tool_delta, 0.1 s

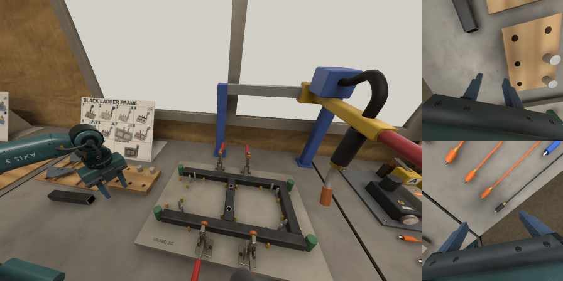R 518 390 -23, 0 100 1, 76 0 -65, 110. L -329 403 317, 1 100 -1, 60 0 80, 44. Base. Camera 463, 0 54 84, 100 0 0

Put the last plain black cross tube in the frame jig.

R500500500 L545470501500500483501 B500500500
